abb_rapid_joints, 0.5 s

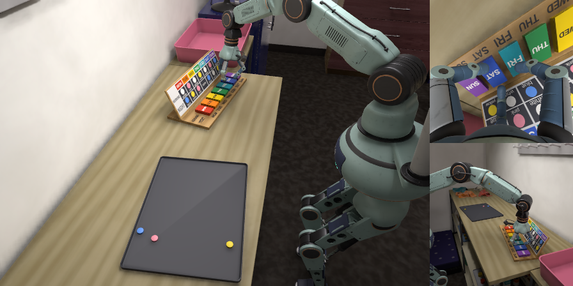R joints 35 56 57 14 64 -61, 534 -344 54, 4 15 -99, 94 33 9, 50, tips 0 -32 137, 29 17 138, -29 17 137. Torso joints 272. Base. Camera 301 917 741, 17 -75 -64, -97 -23 0
MoveAbsJ [34.9,55.7,56.9,14.2,64.4,-60.9], vmax, fine, tool0;
g_MoveTo 49.7;
Set_thumb [0.0,-31.7,136.8];
Set_index [29.1,16.7,138.1];
Set_middle [-28.7,16.9,137.3];
Set_torso [271.9];
Set_base [0.0,0.0,0.0];

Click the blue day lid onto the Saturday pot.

MoveAbsJ [34.9,57.9,55.3,14.3,64.4,-60.9], vmax, fine, tool0;
g_MoveTo 44.3;
Set_thumb [0.0,-31.3,132.6];
Set_index [27.7,15.7,132.9];
Set_middle [-27.3,15.8,132.8];
Set_base [0.3,-0.1,0.0];
